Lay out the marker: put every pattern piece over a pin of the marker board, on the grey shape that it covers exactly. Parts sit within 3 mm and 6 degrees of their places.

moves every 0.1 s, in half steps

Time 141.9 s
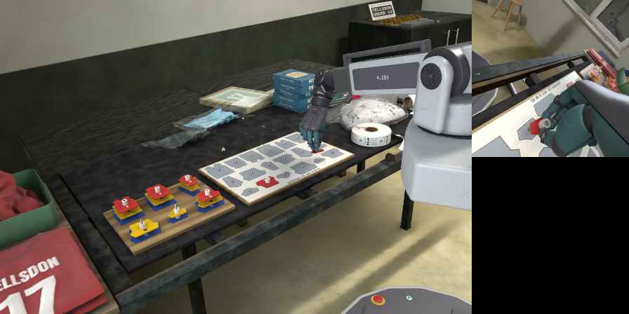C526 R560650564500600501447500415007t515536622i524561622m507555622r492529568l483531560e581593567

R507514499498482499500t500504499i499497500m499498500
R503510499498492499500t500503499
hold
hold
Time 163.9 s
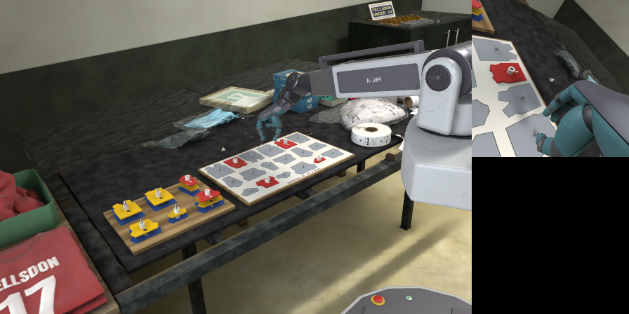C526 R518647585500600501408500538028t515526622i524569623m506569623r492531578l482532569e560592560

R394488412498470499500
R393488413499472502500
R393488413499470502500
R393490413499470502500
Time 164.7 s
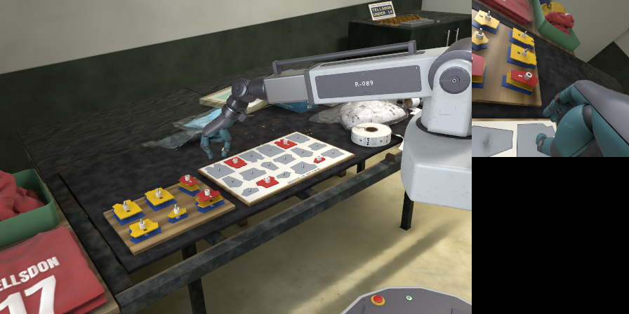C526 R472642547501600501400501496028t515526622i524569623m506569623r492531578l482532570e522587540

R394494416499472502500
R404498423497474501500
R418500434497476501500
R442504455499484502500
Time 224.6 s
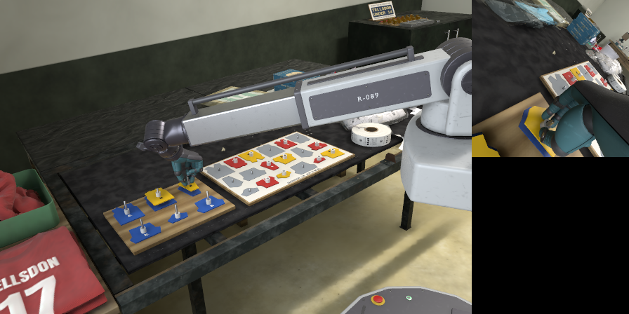C526 R451654529500600500553500585008t515536621i523561622m506557623r492531577l482532569e464599499

Rt500502499m500496499r500499496
Rt499503499r500499496l501499496
R499498502i500500501r500499496
R499484502r500499496
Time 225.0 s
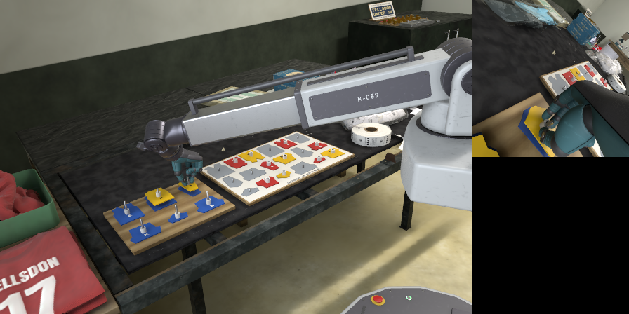C526 R451653529500600500553500585008t515536621i523561622m506557623r492530573l483531564e464599499

R499468502t500502499r500500497
R499450502
R501442503500496500500
R510458502500478500500l500501501
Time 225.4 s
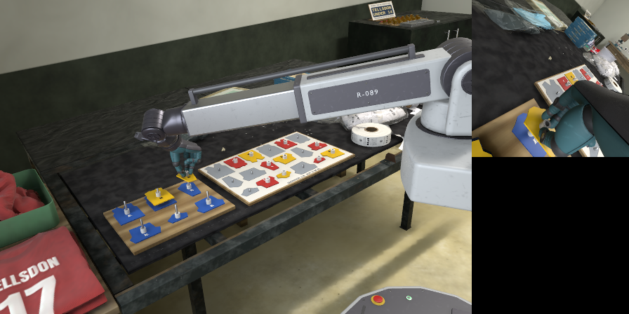C526 R451646529500600500552500585009t516536621i523561623m506556623r492529571l483530563e464590499

R518478504500456500500t499504500
R526490506500434500500
R530494507500420500500
R534496507502414501500t500505499i500499500m500496499
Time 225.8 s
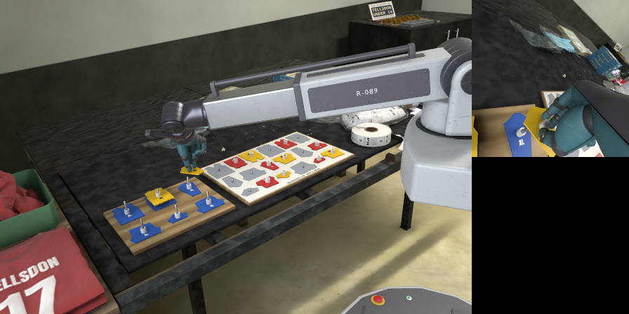C526 R456641530501600499509500600008t515536622i523561623m507556623r492530571l483531563e481587498

R534498507501412503500t500506498i500498500m500495499r500500498l501500500
R534498507499410502500t500507497i500497499m499494498r500500497l501500499
R534498507499410502500t500508497m499493497r500500496
R535500510499410502500l501500498
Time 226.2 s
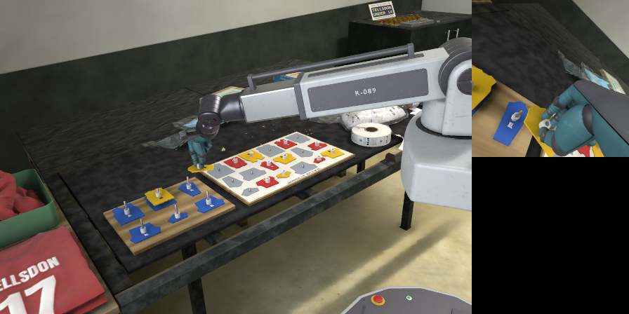C526 R463640531501600500445500584007t516537622i524560622m506556623r492530569l483531562e505586503

R535500510499412502500r500500496
R533502509499412502500i499497500m500494498l501500499
R533504509499412502500r500500497
R533506509499412502500
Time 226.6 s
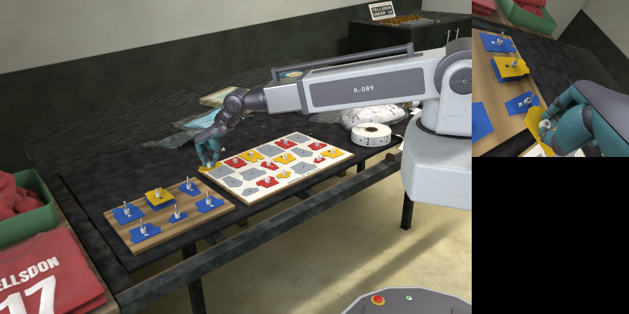C526 R471641533501600501405501533007t516536622i523560622m507556624r492530567l483531559e520586517

R533508509497410501500
R531512510497410501500
R531516510497410501500
R531520508498410499500
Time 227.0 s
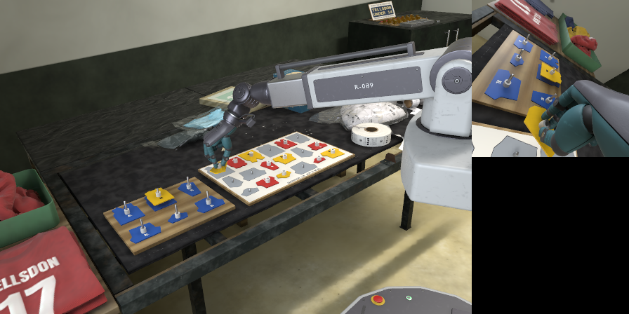C526 R478643534500600501406500467007t516536622i523560622m507556624r492529566l483531559e523589533

R531524506498412499500
R528526507496420498500
R523526507496432498500
R517524506496452498500
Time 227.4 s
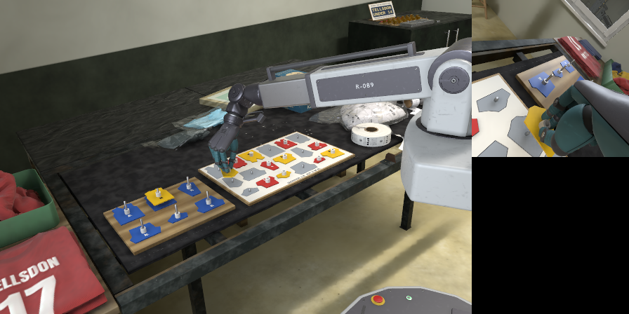C526 R484648535499600501435500424007t516536622i523560622m507556624r492529566l483531559e518593545

R510518502498472499500
R504510502499488497500
R500504500499496497500
hold
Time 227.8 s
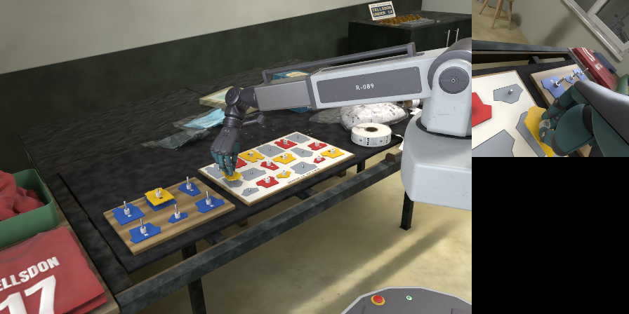C526 R486651536500600500451500413007t516536622i523560622m507556624r492530566l483531559e515596547

hold
hold
Rt499508498i500498500m499493497r499500498l501500500
hold
hold
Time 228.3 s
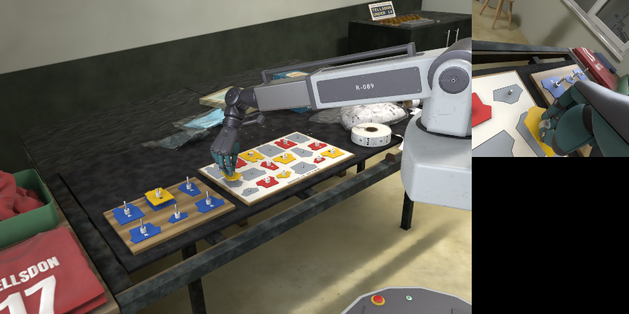C526 R486651536500600500451500413007t515536622i524560622m506555624r492529566l483531559e515596547

R498500499
hold
hold
hold
R503506504500496500500
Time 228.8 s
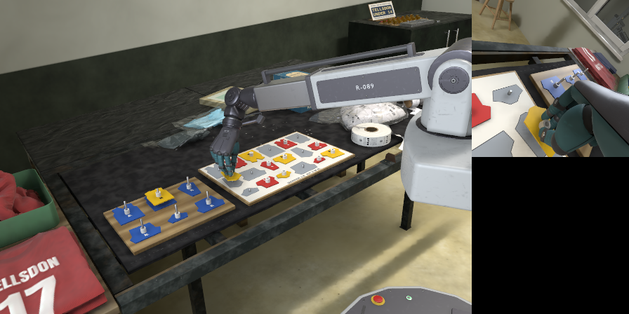C526 R485651535500600500451500413006t515536622i524560622m506555624r492529566l483531559e515596547

R505514504500494500500
R504516502
R500516500
R500518500
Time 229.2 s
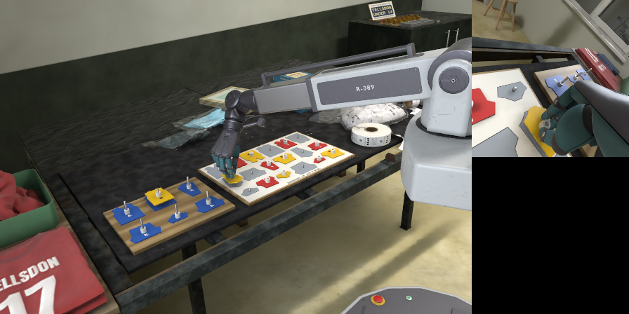C526 R486654536500600500453500412006t515536622i524560622m506555624r492529566l483531559e515598548

R499520502t500506498i500499500m500495498l500500501
R499518502t500502499m500498499r500500499l501500500
R499514502t500499500i500501500m500501500r501500500l501500500
R500508500r500500501l501500500
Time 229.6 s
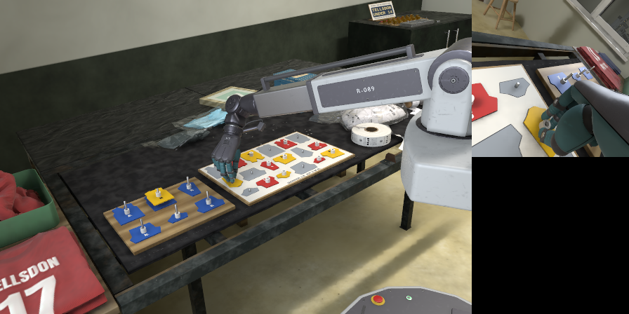C526 R486658536500600500453500412008t515535622i524560622m506555624r492529566l483531559e515601548

Rt500499500i500502500m500502500r499500500
Rt500499500r499500500
Rt500496500i500503500m500504500
Rt500492500i500506500m500510500r500500503l500500502
R499504502t500488500i500509500m500517500
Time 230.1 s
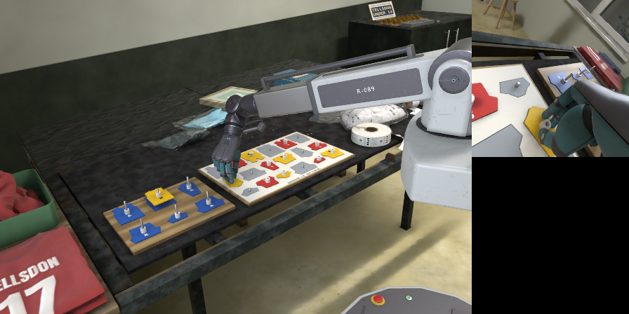C526 R486658536500600500453500412013t515534621i524564623m506558623r492529567l483530559e515601548

R499498502t500487501i500506500m500517500r500500503l500501508
R499484502t499489501m500513500r500500503l500501505
R496466500t500498500i500499500m500502500r500501503
R476450491500502500500t500503500m500495500r499501503l500501502
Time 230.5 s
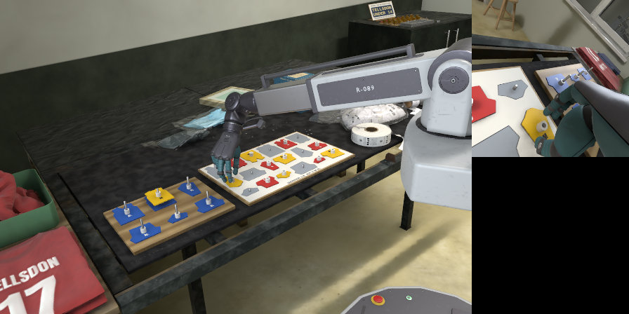C526 R486656536500600500453500412036t515521622i524570623m506575623r492529572l482531564e515598548

R448444480500504500500t500505500m500494500r499501503l500501502
R419448470500506500500m500496500r499501503l500501502
R397456464500508500500r500501503l500501502
R385472458499510502500r500501503l500501502
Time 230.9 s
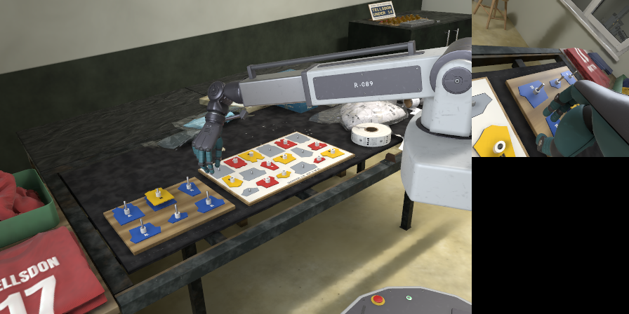C526 R470643529501600501449501414028t515526622i524569623m506569623r491531576l482532567e501589543

R381488457499510502500l500500504
R379496456499510502500
R381500457499510502500
R394506463499510502500
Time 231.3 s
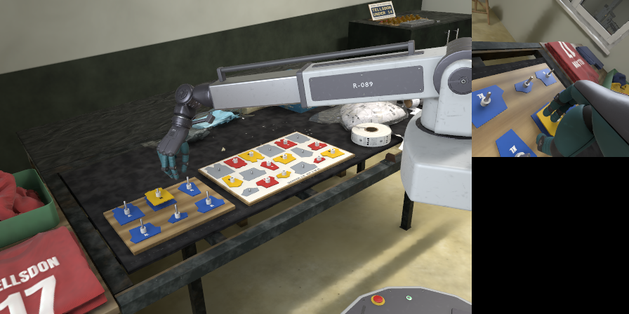C526 R444641520501600500443501418028t515526622i524569623m506569623r491532578l482532570e479588535

R411512469499508502500
R440516478499506502500
R468518489
R488512497
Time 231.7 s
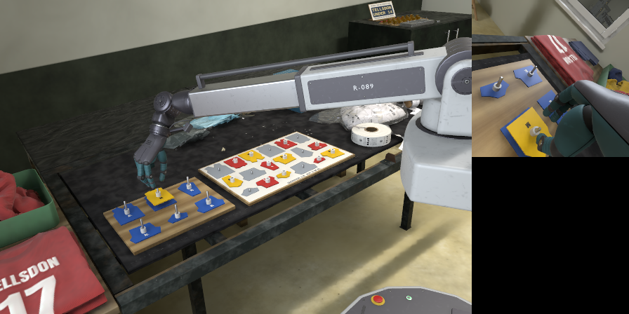C526 R430644514501600500440500420028t515526622i524569623m506569623r491532578l482532570e466591530

hold
hold
R501500503
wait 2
R501500503
hold
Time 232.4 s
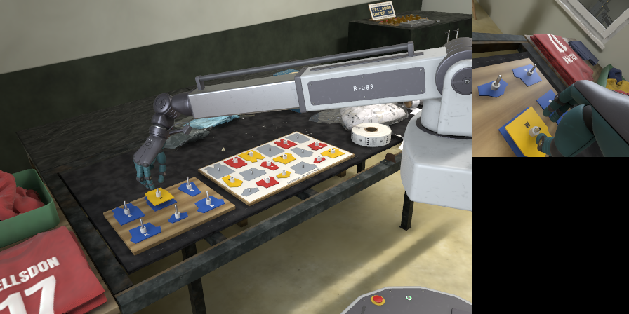C526 R429645514500600500440500420028t515526622i524569623m506569623r491532578l482532570e466591530

hold
R503508504500502500500t500502500i500499500m500499500
R503520504t500505500i500496500m500496500
R503530504500502500500t500505500i500496500m500495500
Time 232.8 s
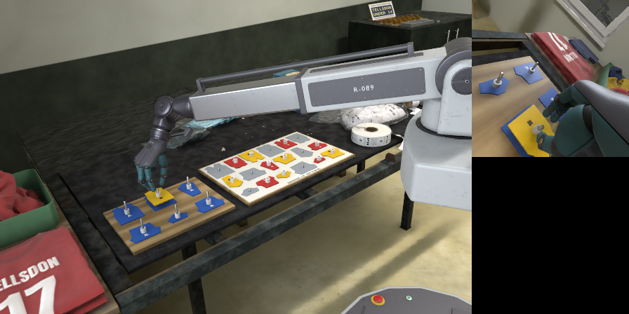C526 R430647514500600500439500421025t515528622i524567623m506568623r491532578l482532570e467593530

R503534504t500505500i500495500m500495500
R503530504t500505500i500495500m500495500
R502520501t500505500i500495499m500495500
R500510500t500504500i500496499m500495500
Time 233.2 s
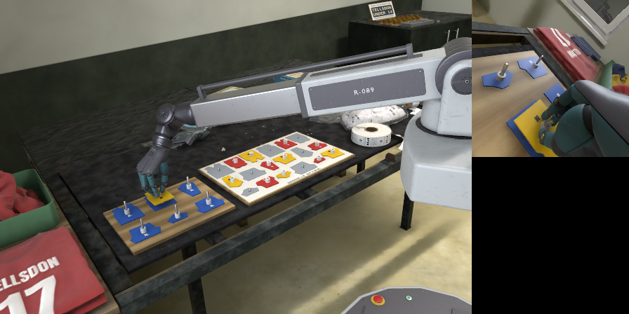C526 R430653515500600500438500421012t515534622i524561623m506561623r491532578l482532570e467599530

Rt500504500i500497499m500495500
Rt499500500i500499500m500495500
Rt500503499i500503501m500499500
Rt500508497i499501500m500498498r500499497l501500498
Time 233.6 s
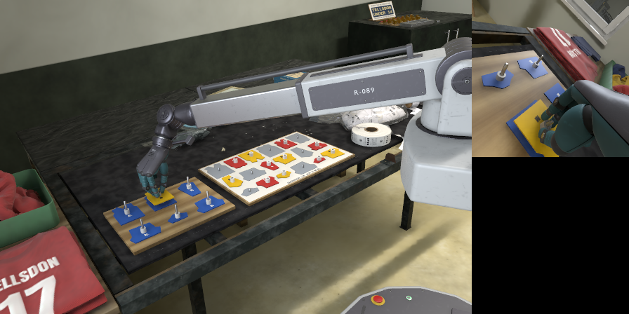C526 R430653515500600500438500421009t515536622i524561623m506558624r491532578l482532570e467599530

Rt501507497r500499496l502499496
Rt500505499m500496499r500499496
Ri500498500m500496499r500499496l501499496
R501498503m500495499r500499496
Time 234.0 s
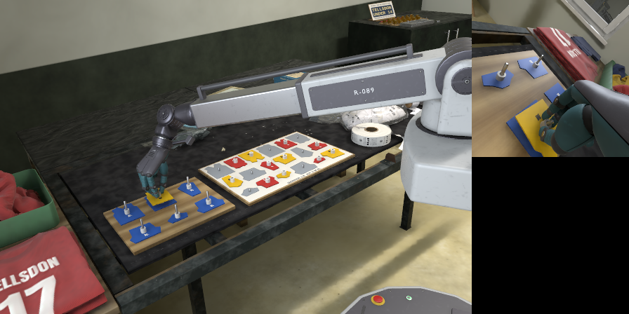C526 R430653515500600500438500421008t516537622i523561623m506559623r491530574l483531565e467599530

R501484503t499504498r500499496l501500498
R499466502m500496498r500499496l501500498
R500450500t500505498
R505444504500504500500r500500497
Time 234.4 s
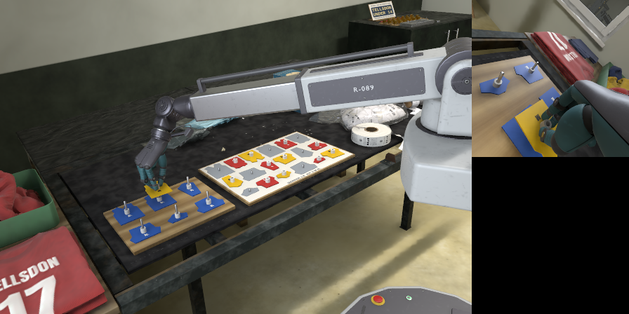C526 R430646515500600500438500421008t516537622i523560622m507558623r492529571l483531562e467593530

R524456520500518500500
R547474540500534500500
R572488559500550500500
R589494573500562500500t499506498r500500498
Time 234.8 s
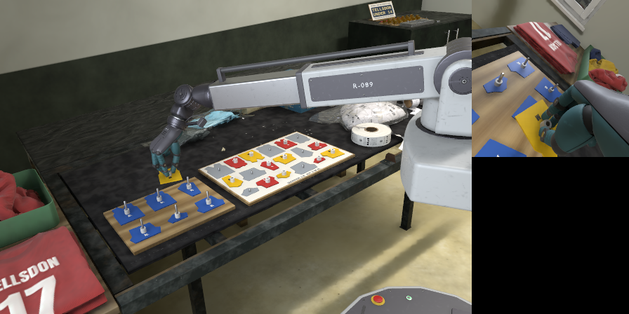C526 R439641523500600500421500438008t516537622i523560622m507558623r492529570l483531562e481587533

R597498580500568500500m499495498r500500497l501500500
R597500580500570500500t499507498i500498500l501500499
R597502580501570498500r500500496l501500498
R597502580501570498500m500495498
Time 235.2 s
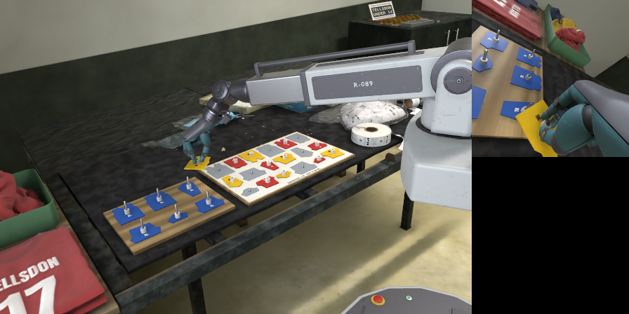C526 R463640542500600499400500492007t516537622i524560622m506558623r492529568l483531560e509587535

R596504581503570499500r500500497
R596506581503570499500
R597510580501570498500
R597512580501570498500
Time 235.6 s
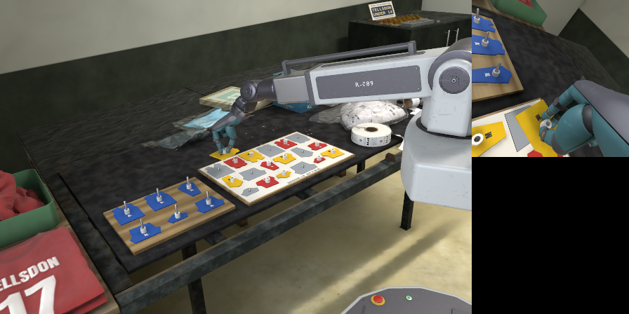C526 R482642557500600499407500537007t516537622i524560622m506558623r492529567l483531559e529587536

R595510581501570498500
R595510581501570498500
R596510581502570496500
R596510581502572496500
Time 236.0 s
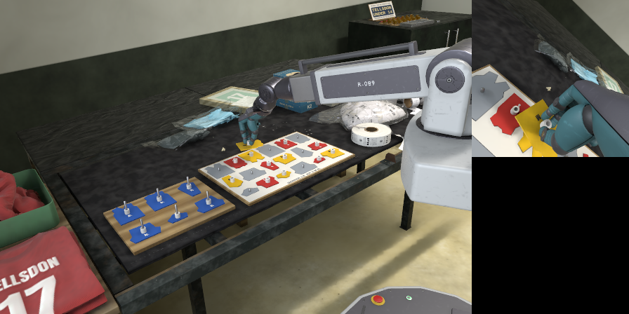C526 R502643574499600499438500578007t516537622i524560622m506558623r492529567l483531559e541588539

R596512581502572496500
R596512581502570496500
R595510581502570496500
R595510581502572496500
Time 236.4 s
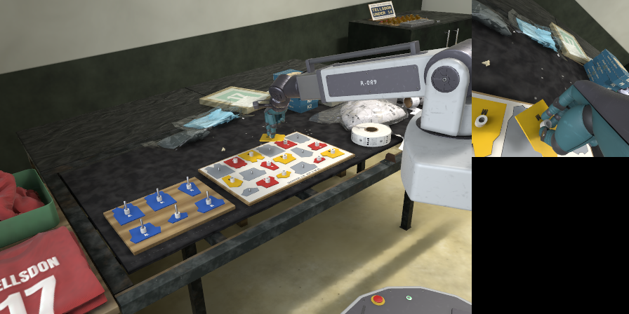C526 R524646591499600499486501599007t516537622i524560622m506558623r492529567l483531559e548590547

R595510581502572496500
R595512581502570496500
R585514574502562496500
R569516560501552498500
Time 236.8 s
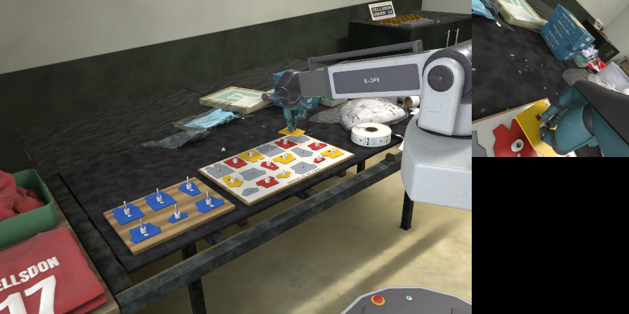C526 R545648609499600500540501592007t516537622i524560622m506558623r492529567l483531559e552592561

R547518540501536498500
R526518524499520497500
R508512511499508497500t499505498r499500498
R500504504t499504499i499500500r499500499l500500502
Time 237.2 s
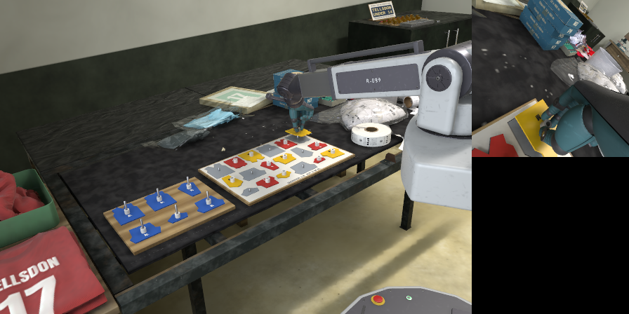C526 R551651613499600500552501586007t516537622i524560622m506558623r492529567l483531559e553595568

R499500502501500498500r499500500
Rr500500501l501501503
R498502499i500499500m500496498
R496508498500504500500
